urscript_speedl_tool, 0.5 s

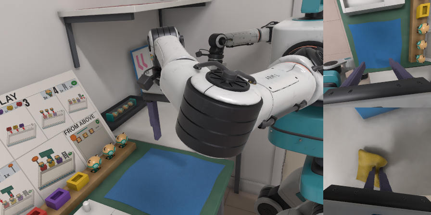R 192 434 1055, -14 98 -12, 69 18 70, 15. L 8 342 576, 4 100 7, -89 0 45, 90. Base. Camera 459, -3 40 92, 100 8 0

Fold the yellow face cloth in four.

speedl(in_tool([-0.001, -0.006, -0.001, 0.00, 0.00, 0.00]), a=5) # right
rq_move(240) # right
speedl(in_tool([0.000, 0.000, 0.000, 0.00, 0.00, 0.00]), a=5) # left
rq_move(76) # left
set_base([0.000, 0.000, 0.000])
